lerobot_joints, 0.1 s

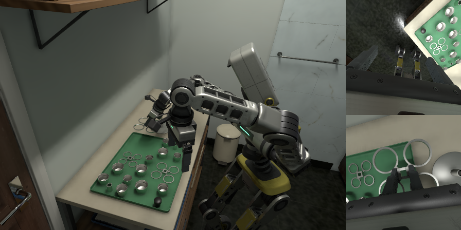R joints 102 81 -102 116 -116 80 72, 448 -422 129, 41 -28 -87, -57 -82 0, 25. L joints 142 14 -134 52 -36 104 -155, 495 176 402, 0 0 -100, 0 -100 0, 110. Torso joints 387. Base. Camera 706 674 869, -30 -80 -52, -94 33 5
{"right_j1.pos": 102.3, "right_j2.pos": 81.2, "right_j3.pos": -101.5, "right_j4.pos": 116.5, "right_j5.pos": -116.5, "right_j6.pos": 79.5, "right_j7.pos": 72.4, "right_grip.pos": 22, "left_j1.pos": 142.2, "left_j2.pos": 14.1, "left_j3.pos": -133.6, "left_j4.pos": 52.0, "left_j5.pos": -36.4, "left_j6.pos": 104.4, "left_j7.pos": -155.3, "left_grip.pos": 100, "t1.pos": 387.1, "forward.pos": 0.0, "left.pos": 0.0, "turn_left.pos": 0.0}

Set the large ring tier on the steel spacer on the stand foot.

{"right_j1.pos": 106.5, "right_j2.pos": 89.0, "right_j3.pos": -96.9, "right_j4.pos": 118.9, "right_j5.pos": -112.1, "right_j6.pos": 85.0, "right_j7.pos": 64.1, "right_grip.pos": 12, "left_j1.pos": 142.3, "left_j2.pos": 14.1, "left_j3.pos": -133.6, "left_j4.pos": 52.1, "left_j5.pos": -36.5, "left_j6.pos": 104.4, "left_j7.pos": -155.3, "left_grip.pos": 100, "t1.pos": 387.1, "forward.pos": -0.1, "left.pos": 0.0, "turn_left.pos": 0.0}
